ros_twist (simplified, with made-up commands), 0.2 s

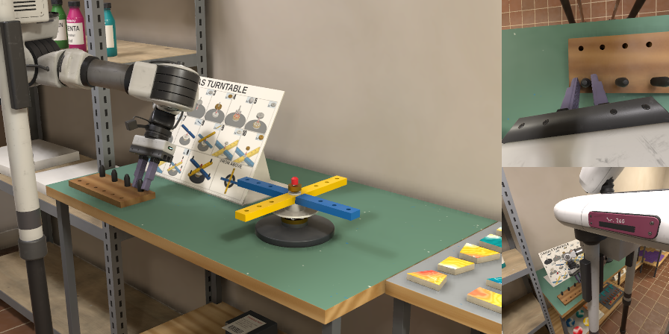R 472 -56 33, -49 -9 -87, -19 98 1, 22. Base. Camera -508 -1526 603, 65 70 -29, 73 -68 -2

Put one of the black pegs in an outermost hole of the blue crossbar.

twist: {linear: {x: 0.000, y: 0.000, z: 0.000}, angular: {x: 0.00, y: 0.00, z: 0.00}}
gripper: {position: 0.007}
cmd_vel: {linear: {x: 0.000, y: 0.000}, angular: {z: 0.00}}
